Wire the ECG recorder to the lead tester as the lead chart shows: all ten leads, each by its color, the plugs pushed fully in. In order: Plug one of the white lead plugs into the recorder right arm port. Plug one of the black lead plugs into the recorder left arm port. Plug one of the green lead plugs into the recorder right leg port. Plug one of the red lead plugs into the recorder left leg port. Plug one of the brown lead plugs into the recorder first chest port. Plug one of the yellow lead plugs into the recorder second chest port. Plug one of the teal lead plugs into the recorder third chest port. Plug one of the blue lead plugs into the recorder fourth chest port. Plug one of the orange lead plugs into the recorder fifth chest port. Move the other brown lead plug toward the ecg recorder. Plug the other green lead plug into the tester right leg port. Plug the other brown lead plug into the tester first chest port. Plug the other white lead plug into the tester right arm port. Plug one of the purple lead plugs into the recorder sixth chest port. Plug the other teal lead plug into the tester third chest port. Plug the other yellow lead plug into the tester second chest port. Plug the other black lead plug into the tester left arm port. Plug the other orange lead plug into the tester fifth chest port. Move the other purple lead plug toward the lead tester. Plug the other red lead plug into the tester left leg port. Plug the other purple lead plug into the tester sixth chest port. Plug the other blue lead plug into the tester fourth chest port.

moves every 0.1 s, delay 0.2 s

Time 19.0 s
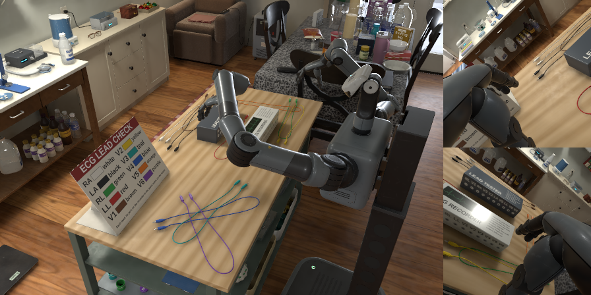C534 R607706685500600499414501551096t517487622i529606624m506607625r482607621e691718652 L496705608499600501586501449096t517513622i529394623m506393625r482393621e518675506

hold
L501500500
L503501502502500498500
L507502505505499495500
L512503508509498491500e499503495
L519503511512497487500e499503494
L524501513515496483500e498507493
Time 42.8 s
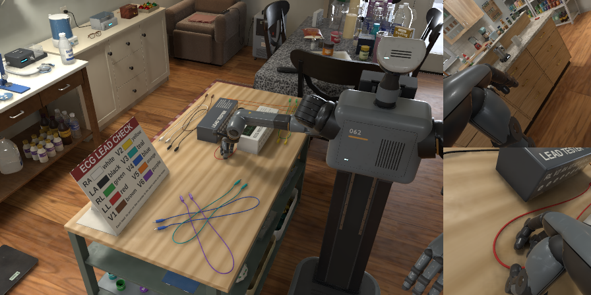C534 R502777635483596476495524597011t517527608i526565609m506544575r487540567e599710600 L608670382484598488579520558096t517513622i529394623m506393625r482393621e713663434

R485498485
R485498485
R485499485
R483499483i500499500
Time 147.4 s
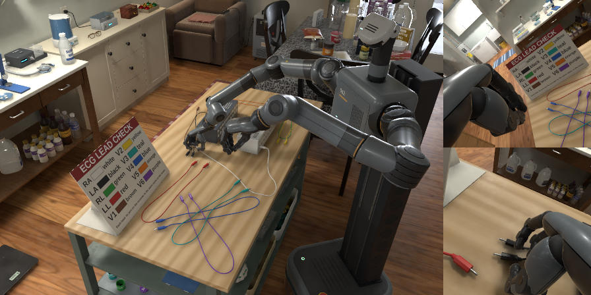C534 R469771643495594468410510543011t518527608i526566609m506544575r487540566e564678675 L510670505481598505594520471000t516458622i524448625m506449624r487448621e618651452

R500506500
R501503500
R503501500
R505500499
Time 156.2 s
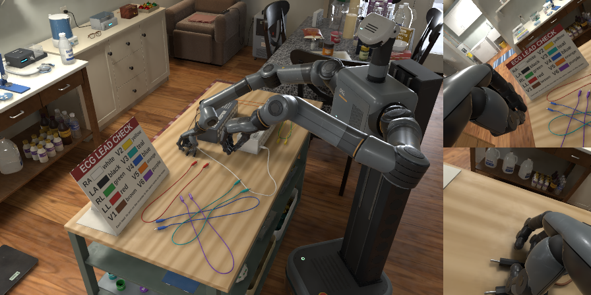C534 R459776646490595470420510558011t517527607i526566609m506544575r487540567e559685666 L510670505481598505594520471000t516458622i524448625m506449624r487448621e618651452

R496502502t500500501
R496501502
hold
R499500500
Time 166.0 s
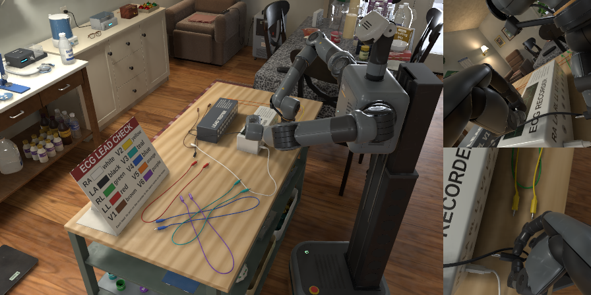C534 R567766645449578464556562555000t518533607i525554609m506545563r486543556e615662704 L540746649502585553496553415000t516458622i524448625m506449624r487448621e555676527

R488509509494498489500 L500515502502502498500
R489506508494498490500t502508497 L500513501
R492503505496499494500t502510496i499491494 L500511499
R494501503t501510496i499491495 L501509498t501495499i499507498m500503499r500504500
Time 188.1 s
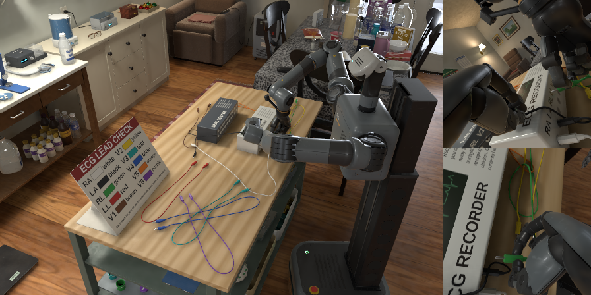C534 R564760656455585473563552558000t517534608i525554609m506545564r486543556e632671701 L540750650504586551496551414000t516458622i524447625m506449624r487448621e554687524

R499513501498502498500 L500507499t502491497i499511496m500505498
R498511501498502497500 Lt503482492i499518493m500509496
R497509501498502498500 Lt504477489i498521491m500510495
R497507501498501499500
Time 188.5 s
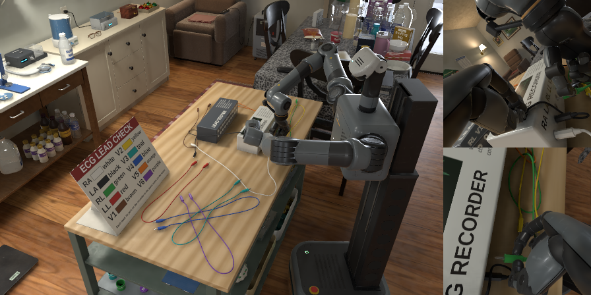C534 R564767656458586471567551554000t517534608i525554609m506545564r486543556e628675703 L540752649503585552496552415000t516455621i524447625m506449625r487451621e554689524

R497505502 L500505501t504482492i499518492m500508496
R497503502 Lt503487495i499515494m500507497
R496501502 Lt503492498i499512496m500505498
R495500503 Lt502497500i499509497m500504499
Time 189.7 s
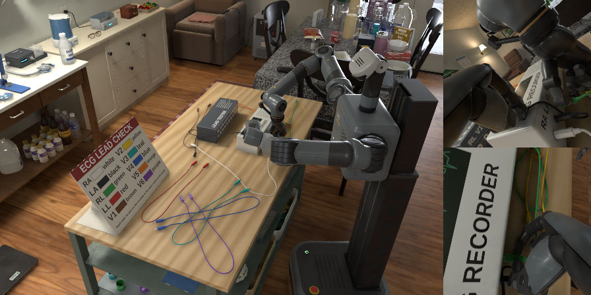C534 R561770657459586470569551552000t517534608i525554609m506545564r486543556e625679703 L540752649503585552496552415000t516454621i524447626m506449625r487452621e554689524

Lt503490496
Lt503489495i499515494m500507496
Lt503488495
Rt501508497 Lt503487494i499515494
Lt504486494i499516493m500507496
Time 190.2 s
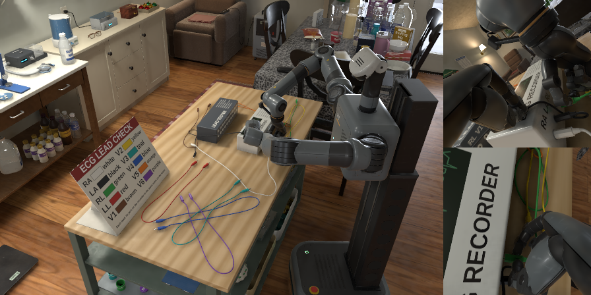C534 R561770657459586470569551552000t517534608i525554609m506545564r486543556e625679703 L540752649503585552496552415000t516453621i524448625m506449625r487452621e554689524

R499500501 L500506501t504485493m500508496
R497500501500500499500 L500508501t504484493i499517493
R496500501 L500511500t503487495i499515494e500504501
R494500502t502509496i499491494 L500513500t503492497i499513495m500506497
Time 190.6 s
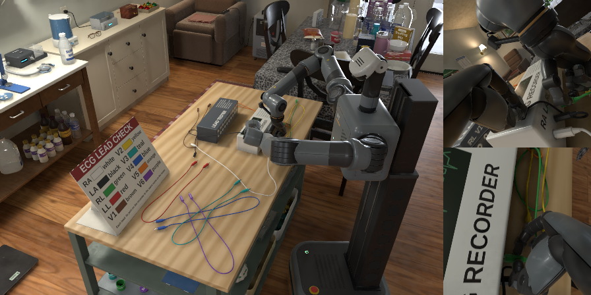C534 R561770657459586470569551552000t516534608i525554609m506545564r486543556e625679703 L540752649503585552496552415000t516453621i524448625m506449625r487452621e554689524

R492499504t502511495i499490493 L500515500t502497500i499510497m500505498
R491500504t503512494i499488492 Lt502501500i499508497m500504498
R489501504t504513494i499486491 Lt502501501
R488501505t505514493i499485489
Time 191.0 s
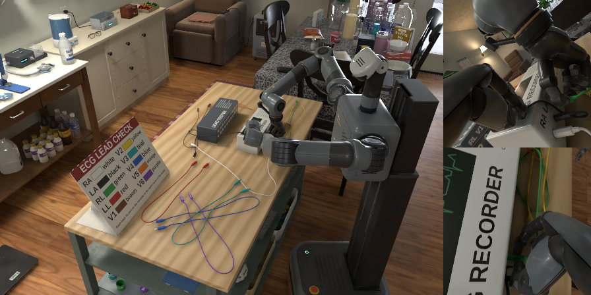C534 R560769657460587470569550552000t515535607i525555609m506545564r486543556e624680703 L540752648503585553495553415000t516452621i524446626m506448625r487452621e554690524

R489500505t506516492i499483488 Lt502501501
R489500505t506516492
R488500505
Rt507516492
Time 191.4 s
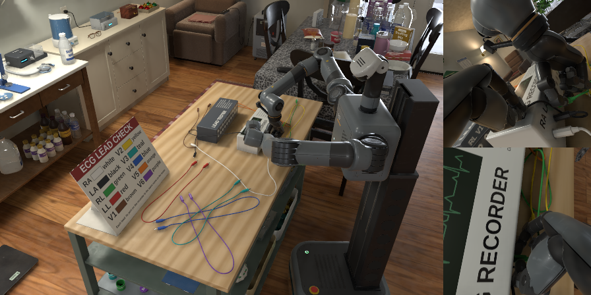C534 R559770658460587470569550552000t513536606i525555609m506545564r486543556e623681704 L540752649503585553495553415000t515452621i524447626m506448625r487452621e554690524

hold
hold
R494500503501500501500
R497500501
R499500499
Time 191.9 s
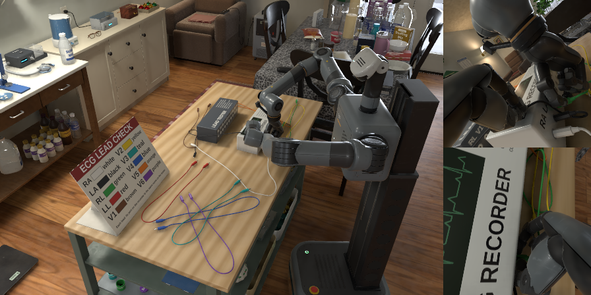C534 R558770658460587470570550552000t512538606i525555609m506545564r486543556e623681704 L540752649503585553495553415000t515452621i524447626m506448625r487452621e554690524

R500499498
R498499499
R495499500
R493499501t506516491i499481487
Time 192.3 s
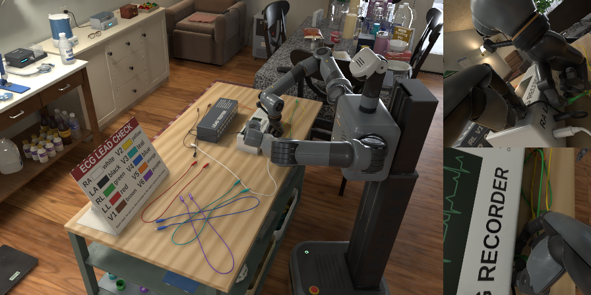C534 R558770658459587471569550552000t514537607i525555610m506545564r486543556e623681704 L540752649503585553495553415000t515452621i524447626m506448625r487452621e554690524

R491499502
R490499503
R489500504
R489500504
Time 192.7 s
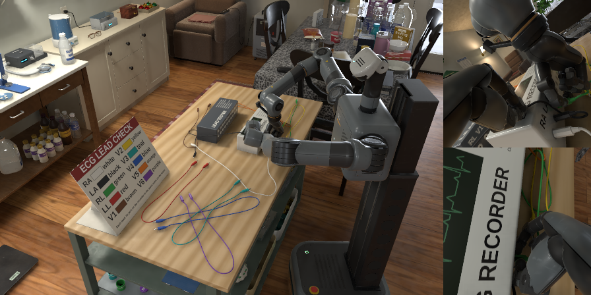C534 R558770658460587471570550552000t513538607i525555610m506545564r486543556e623681704 L540752649503585553495553415000t515452621i524447626m506448625r487452621e554690524

hold
hold
R493499502500499501500
hold
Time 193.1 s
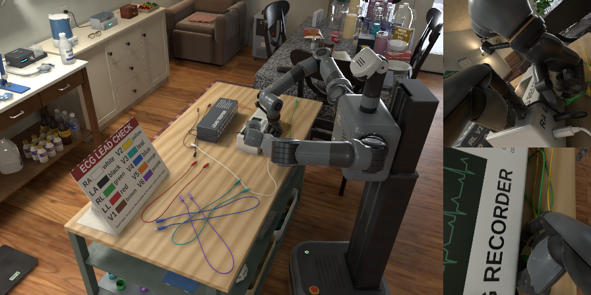C534 R557770659460587471570550552000t512538607i525555610m506545564r486543556e622682704 L540752649503585553495553415000t515452621i524447626m506448625r487452621e554690524

hold
hold
R497499500t507514492i498482488
R500499498t506506496i499491493m500499504r500499503
R501500497t503496500i500503497m500500506r500498508
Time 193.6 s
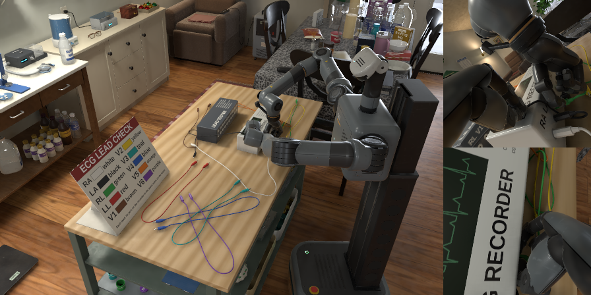C534 R557770659459587471569550552000t512538607i525556610m506545564r486543556e622681704 L540752649503585553495553415000t515452621i524447626m506448625r487452621e554690524

R501500497t502490501i501510499m500498508r500500507 L500513501
R501500498t503489501i501510499m500499508r500500506 L500505500499500500500
Rt503489501i501508500m500500505r500499504 L500495499500500500500
R500500501i500503500 L498485493500499500500t502500500
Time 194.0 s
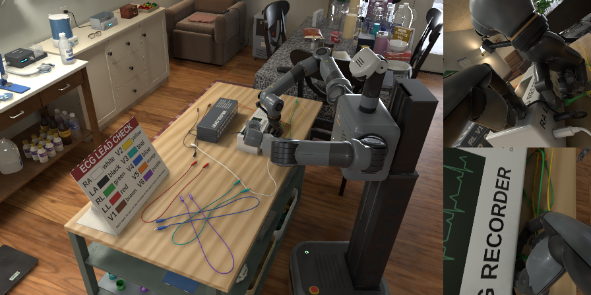C534 R558769658459586471569550553001t516534607i525560608m506544569r487541563e623681704 L540752649503585553495553415000t515452621i524447626m506448625r487452621e554690524

R501497501t502495500i500500501 L497474485500498500500t502496499i499508497m500504498
R503484503500502500500 L494466475498495500500t502494498
R505469507501506500500i500499500 L489463467496491500500t502493498i499508497m500504498
R507454507503515499500t501499500 L483465457496487500500t503492497i499508497
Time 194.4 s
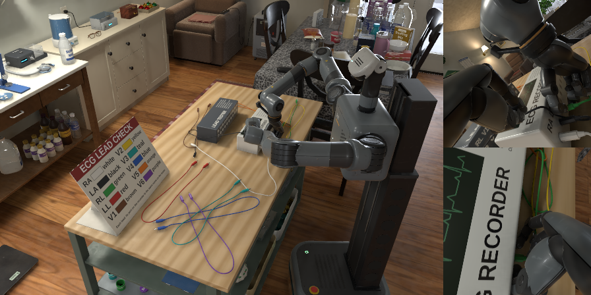C534 R558769658459586471569550553013t517526607i526567609m506544574r487540567e624680703 L539746646502585553497553415000t515457622i524450625m506450625r487452621e554688518

R508445507504524498500t500501500 L480467451495485500500t502495499i500504498m500502499r500496500
R509451518505530496500t499503500 L478471449494484499500t502500500i500501499m500500499
R510463533505533495500t499503500 L477474449494483498500t501502501i500499500e519481463
R511477543505534495500e517490495 L476477449494482498500t501502500m500500499e521478465
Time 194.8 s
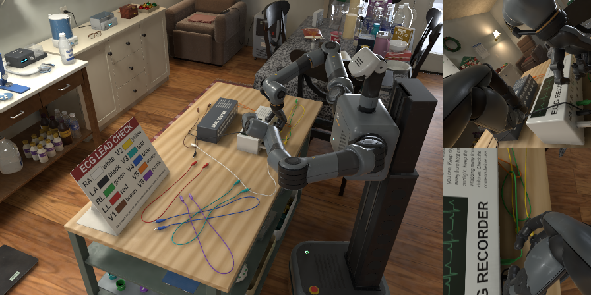C534 R561751661455588483579548539015t519524607i526566609m506544574r487540567e632671701 L532731627493588547512548413000t515456622i524450625m506450625r487452621e559693497

R512487547505533494500 L475479448494482498500t501501500
R511493547504533494500 L474481447494482497500
R510497547503534493500 L474482446494481497500
R510499547502534493500 L473482446494481496500
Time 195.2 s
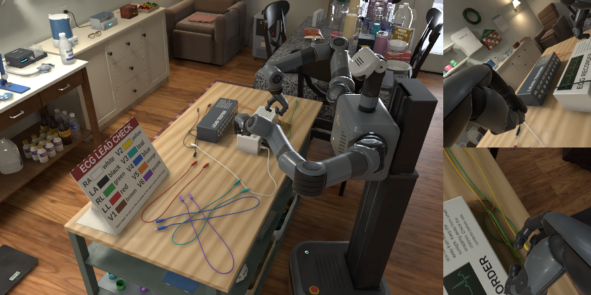C534 R566739679461591511592540499012t518526607i526566609m506544574r487540567e639666699 L522720604484592536537540416000t515458622i524450625m506449625r487448621e568685481

R510501545501533493500 L473483446494482496500t501500500
R510502546501533493500 L473483446494483496500t501500499e522481486
R509504547500532493500 L474483445495483496500
R509506547499532493500 L474483446496484496500m500501500
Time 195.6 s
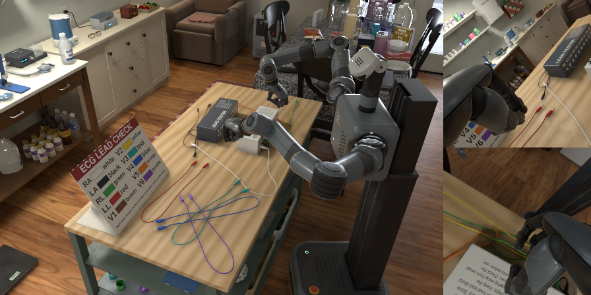C534 R571739700481594529583531454012t518527607i526566609m506544574r487540567e639666698 L510713580481595524561531427000t515459622i524450625m506449624r487448621e578678471

R509508545498531493500 L476485449496487496500i500498500
R508511539499526494500 L480488456497490497500t500499500
R506512530499520496500 L485490465498493498500
R503507516500511498500 L492495480t500499500
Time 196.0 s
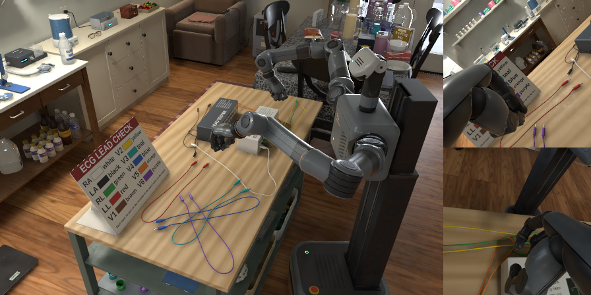C534 R575741720507595529554521419012t518527607i526566609m506544574r487540567e634671701 L500706556482597514578522442000t515459622i524450625m506449625r487448621e586673467

R502502505
L500500499t501500499i500497500m500501499
Li500497500
R499500500500500501500 Li500497500
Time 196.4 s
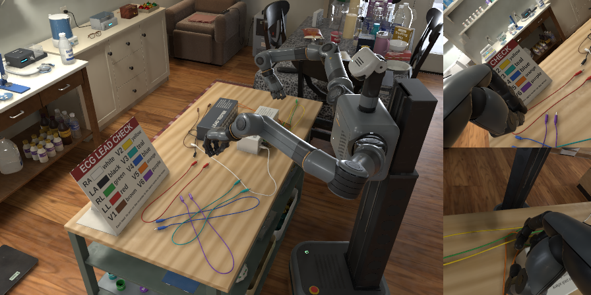C534 R577744729516595526539518410012t518527607i526566609m506544574r487540567e631674702 L496703546483598511582520446000t515459622i524450625m506449625r487448621e589672465

Li500497500
B500500502
B500500508
B500500517
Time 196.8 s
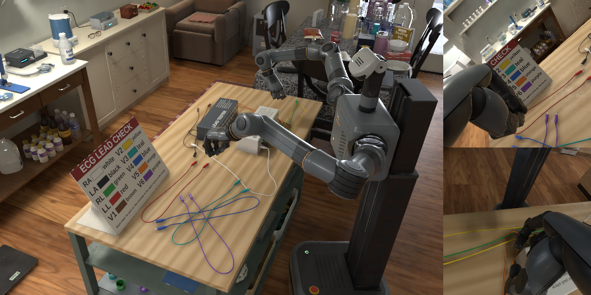C534 R577744729515595526538519410012t518527607i526566609m506544574r487540567e631674702 L496703546483598511582520446000t515460621i524450625m506450624r487448621e589672465

R500500499 B500500527
R499500498 L500500498500499500500 B500500535
B500500543
B500500550
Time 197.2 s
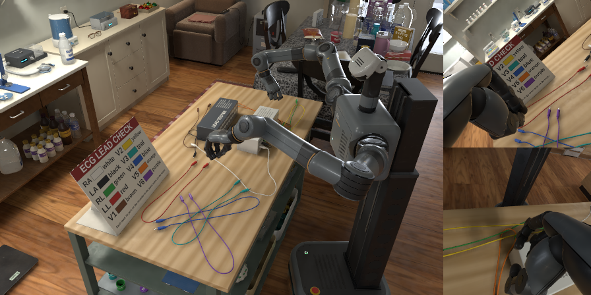C534 R571744725514595527542519411012t518527607i526566609m506544574r487540567e626674701 L497703540483598510584520450000t515460621i524451625m506450624r487448621e593672463

L500500499 B500500557
B500500563
R499499499 B500500568
L501500499 B500500572
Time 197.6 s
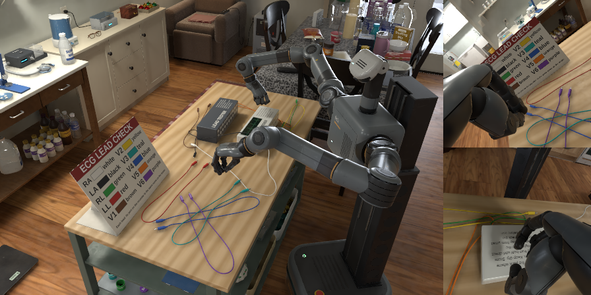C534 R550744712510595529555519419012t518527607i526566609m506544574r487540567e608674696 L504703517481598507591520463000t515460621i524451625m506450624r487448621e611672456

L501500499 B500500577
B500500580
B500500582
B500500582
